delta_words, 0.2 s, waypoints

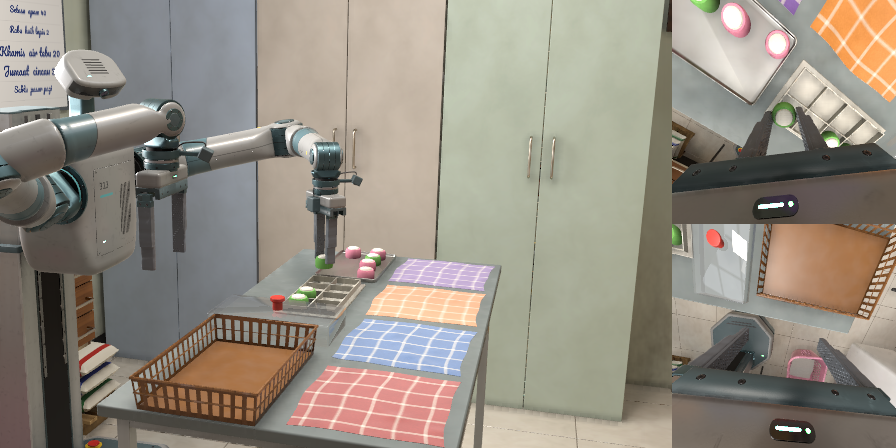R -321 367 1409, 0 100 0, -20 0 -98, 128. L -21 492 1887, 0 100 1, 50 1 -87, 44. Base. Camera 569, 0 21 98, 100 -2 0

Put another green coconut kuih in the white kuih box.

R away 1 L left 15 down 3 near 47 tipaway 0 close 2
